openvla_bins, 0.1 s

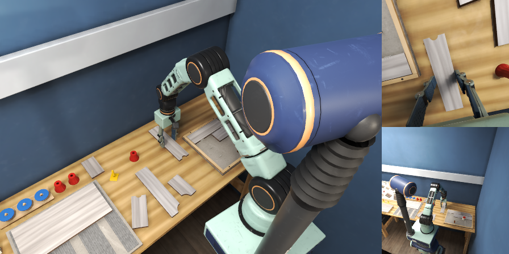R -104 58 1253, -5 69 72, -74 46 -49, 56. Base. Camera 975, 4 -69 -72

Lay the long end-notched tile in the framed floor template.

128 123 122 128 128 128 85 128 128 128
